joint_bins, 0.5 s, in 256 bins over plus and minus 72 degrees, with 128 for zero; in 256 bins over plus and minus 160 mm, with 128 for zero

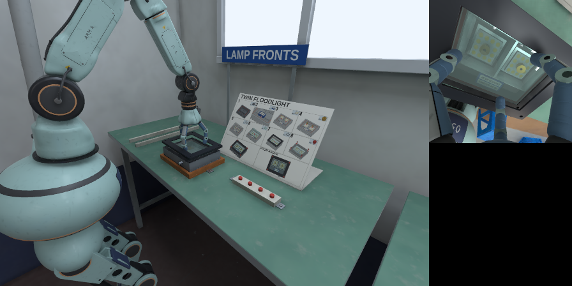R joints 3 24 124 0 25 83, 386 -19 91, 0 0 -100, 7 -100 0, 106, tips 0 -69 147, 50 28 148, -49 28 148. Torso joints 291. Base. Camera -19 -722 450, 55 73 -41, 80 -61 -1

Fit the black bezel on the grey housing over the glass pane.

129 131 128 130 124 126 255 128 128 128 128 128 129 128 128 128 128 128 128 128
